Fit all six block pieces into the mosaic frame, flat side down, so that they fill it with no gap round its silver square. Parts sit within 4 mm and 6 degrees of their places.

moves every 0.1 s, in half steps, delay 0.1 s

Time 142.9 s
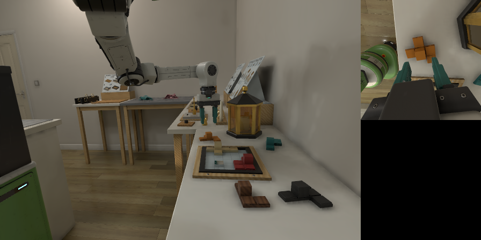C512 R530556468500600500600500509047e453492439

R500564500e509520489
R500554500
R500542500
R500522500
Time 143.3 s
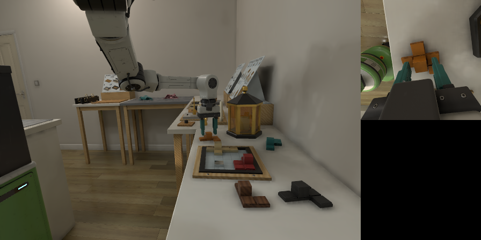C512 R530567468500600500600500509047e455496436

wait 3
R500500500500500500460
R500500500500500500460
R500498500500500500460
hold
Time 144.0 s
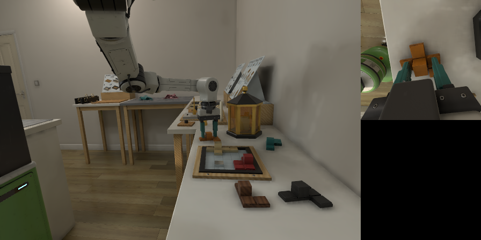C512 R530568468500600500600500509047e455497436

R498498499500500500460
R498500499500500500464
hold
hold
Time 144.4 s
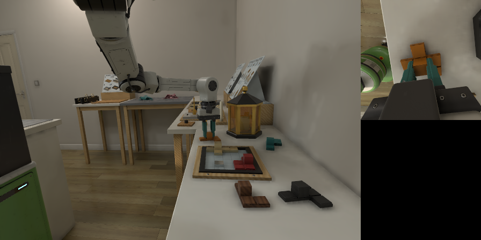C512 R530568468500600500600500509026e455497436

hold
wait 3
R500474500500502500500
R501446498500508500500
R502432489500534500500
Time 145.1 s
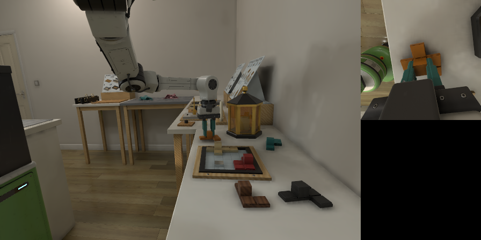C512 R530563468500600500600500506026e454495437

R500438477500560500500e484462518
R499452467499572502500e485464517
R501464461499574502500e487472511
R501476456498574499500e489480507
